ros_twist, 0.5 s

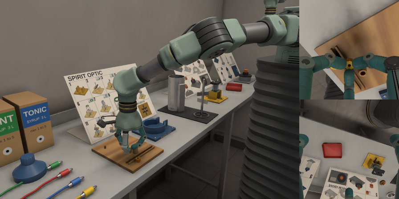R 394 -380 372, 0 0 -100, 0 100 0, 142, tips 0 -82 147, 71 41 147, -71 41 147. L 282 728 46, 0 0 -100, 97 24 0, 12, tips 0 14 133, 12 -7 132, -12 -7 132. Base. Camera -298 1084 458, 75 -58 -32, -61 -79 -1

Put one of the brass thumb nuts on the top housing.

right_twist: {linear: {x: 0.000, y: 0.000, z: 0.000}, angular: {x: 0.00, y: 0.00, z: 0.00}}
right_gripper: {position: 0.142}
right_thumb: {thumb_x: 0.000, thumb_y: 0.000, thumb_z: 0.000}
right_index: {index_x: 0.000, index_y: 0.000, index_z: 0.000}
right_middle: {middle_x: 0.000, middle_y: 0.000, middle_z: 0.000}
left_twist: {linear: {x: 0.000, y: 0.000, z: 0.005}, angular: {x: 0.00, y: 0.00, z: 0.00}}
left_gripper: {position: 0.000}
left_thumb: {thumb_x: 0.000, thumb_y: 0.000, thumb_z: 0.000}
left_index: {index_x: 0.000, index_y: 0.000, index_z: 0.000}
left_middle: {middle_x: 0.000, middle_y: 0.000, middle_z: 0.000}
cmd_vel: {linear: {x: 0.000, y: 0.000}, angular: {z: 0.000}}
